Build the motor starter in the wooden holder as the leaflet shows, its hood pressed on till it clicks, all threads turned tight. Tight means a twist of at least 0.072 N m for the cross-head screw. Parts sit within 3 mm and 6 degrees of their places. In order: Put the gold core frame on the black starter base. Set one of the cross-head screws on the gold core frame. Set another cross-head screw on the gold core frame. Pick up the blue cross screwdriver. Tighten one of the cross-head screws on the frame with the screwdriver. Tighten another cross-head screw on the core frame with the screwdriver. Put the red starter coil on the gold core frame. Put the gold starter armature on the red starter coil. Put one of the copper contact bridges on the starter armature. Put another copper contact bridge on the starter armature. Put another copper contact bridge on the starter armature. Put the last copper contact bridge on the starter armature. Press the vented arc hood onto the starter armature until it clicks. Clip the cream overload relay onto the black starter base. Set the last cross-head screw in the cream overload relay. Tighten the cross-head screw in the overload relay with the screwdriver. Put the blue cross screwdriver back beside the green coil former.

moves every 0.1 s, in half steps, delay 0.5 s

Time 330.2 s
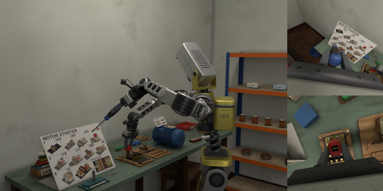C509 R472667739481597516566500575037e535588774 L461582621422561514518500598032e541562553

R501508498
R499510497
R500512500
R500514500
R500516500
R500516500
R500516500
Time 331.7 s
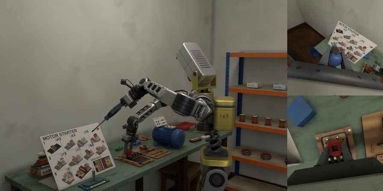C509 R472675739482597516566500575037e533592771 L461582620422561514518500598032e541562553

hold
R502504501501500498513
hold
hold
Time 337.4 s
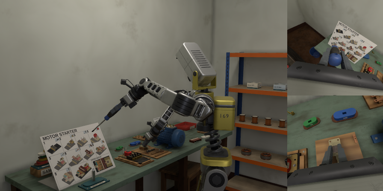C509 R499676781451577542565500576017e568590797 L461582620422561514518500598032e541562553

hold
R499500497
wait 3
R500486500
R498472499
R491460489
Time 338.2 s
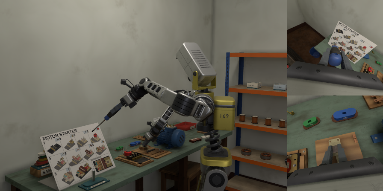C509 R499676780451576542565500576017e567590797 L461582620422561514518500598032e541562553

R482454473
R465456452
R454462436e436492473
R449470426e425492465
R448476425e423498456
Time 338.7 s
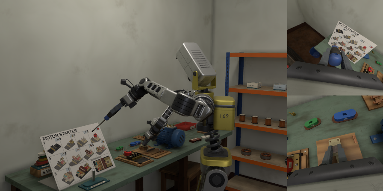C509 R499672780451577542565500576017e568588797 L461582621422561514518500598032e541562553

R446486424498500499500e425504450
R447494422e429504448
R447502422
R449506426
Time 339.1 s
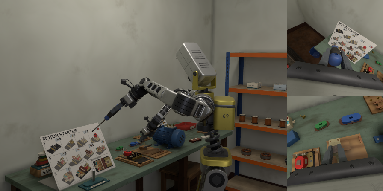C509 R491663769451576542565500576017e557586793 L461582621422561514518500598032e541562553

R459512440
R470514455
R484510474
R492504487
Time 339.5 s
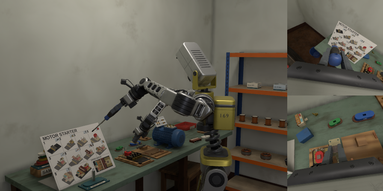C509 R478661751452577542565500576017e542587781 L461583620422562514518500598032e541562553

hold
hold
hold
hold
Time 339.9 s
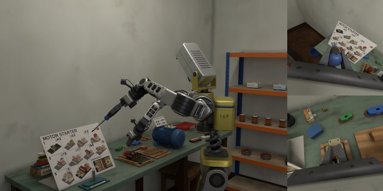C509 R472663741452577542565500576017e534591772 L461582620422561514518500598032e541562553

hold
R500502500
R498504499
R498508499501502498500
R500512500
R502514501
R502516501
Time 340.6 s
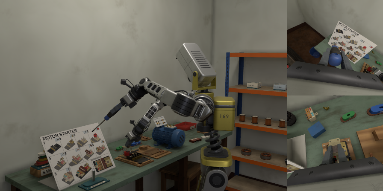C509 R471664740452577541565500576017e534591772 L461582620422561514518500598032e541562553

R500516500
R500516500
R500510500
hold
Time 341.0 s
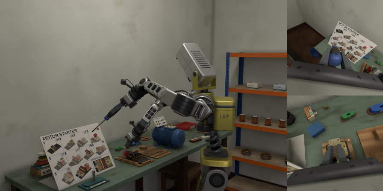C509 R471666740453577542566499575017e533592771 L461582620422561514518500598032e541562553

hold
R500500500500500500515
hold
hold
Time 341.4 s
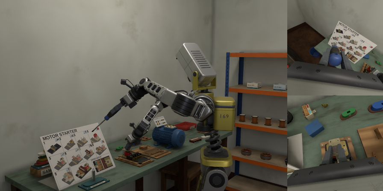C509 R471669740452577542566500575017e533594770 L461582620422561514518500598032e541562553

hold
R501492498
R505478496e497482501
R507460493
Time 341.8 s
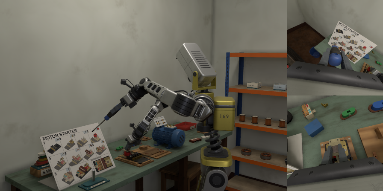C509 R471669740452577542566500575032e533594770 L461582620422561514518500598032e541562553

R508446491
R510444492
R508452491
R506470495
R502486497
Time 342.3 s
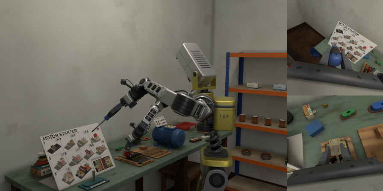C509 R471666740452577542566500575032e533591771 L461582621422561514518500598032e541562553

hold
R500500500
hold
R510500507
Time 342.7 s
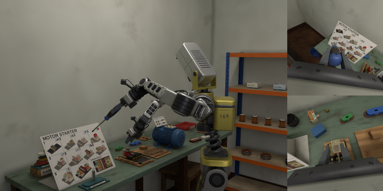C509 R473655738452577542566500575032e534586773 L461582621422561514518500598032e541562553

R528496519
R548496533500502500495
R564500542
R570512546501502498496e546494546
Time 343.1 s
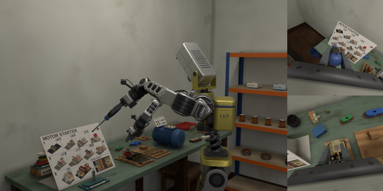C509 R474654738452577542566500575032e534586773 L461582620422561514518500598032e541562553

R570526546
R566536546502502501500
R565548543
R555548536
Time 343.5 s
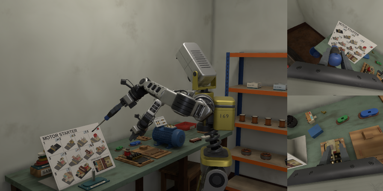C509 R485654745453577543567500575023e540586780 L461582621422561514518500598032e541562553

R542538527
R526526518
R515516510
hold
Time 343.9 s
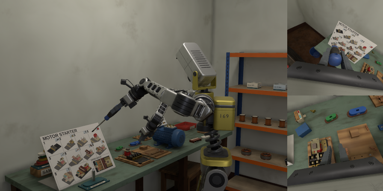C509 R499663754453577544567499574023e550588788 L461582621422561514518500598032e541562553

hold
R500500500
hold
hold
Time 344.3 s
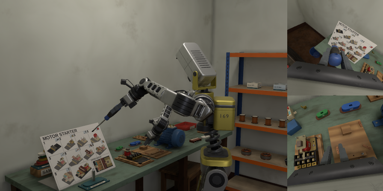C509 R504668757453577544567499574023e555590791 L461582620422561514518500598032e541562553

hold
R496516502
R491534506500502500500e489510492
R490546508e486518488 L500500500
R489548509499500502500e491518492
R493544507
R493534507
R495524504
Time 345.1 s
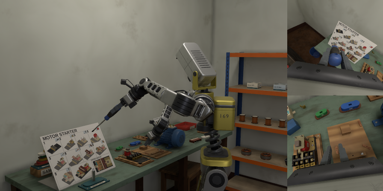C509 R503670758453577544568499574023e554592790 L461582620422561514518500598032e541562553

R496514502
R500506500
hold
hold
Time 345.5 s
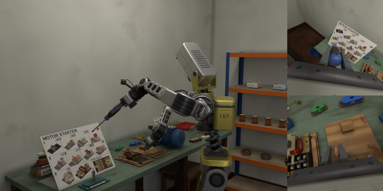C509 R501679759453577544568500573023e553596788 L461582621422561514518500598032e541562553

R500500500500500500477
hold
hold
hold
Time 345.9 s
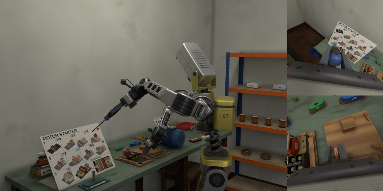C509 R501682760453577544568500573023e552597788 L461582620422561514518500598032e541562553

hold
hold
R500486500
R498468499
